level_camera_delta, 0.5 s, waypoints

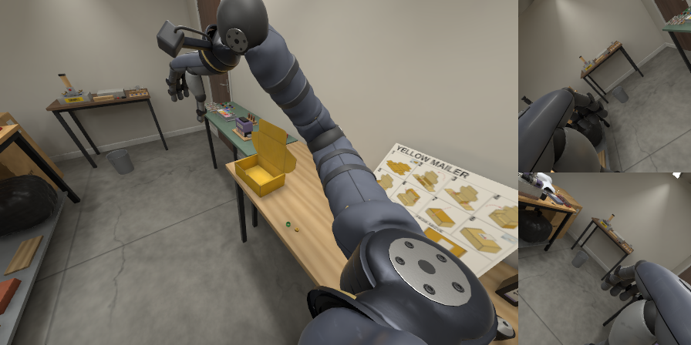R -167 125 417, -30 93 23, -73 -38 57, 72, tips 15 3 124, 21 90 126, 4 91 125, -13 91 122, -27 91 109. L -474 125 158, -18 93 33, 44 38 -81, 73, tips 15 -3 125, 21 -91 126, 4 -90 126, -12 -91 122, -27 -89 109. Base. Head -40 38. Camera 1473, 0 61 79, 100 0 0

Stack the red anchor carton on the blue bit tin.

R498501500500500500501t500501500i500500500m500499500r500500500l500501500 L499501502500500500501t500499500i500501500m500500500r500500500l499497500 B452500500
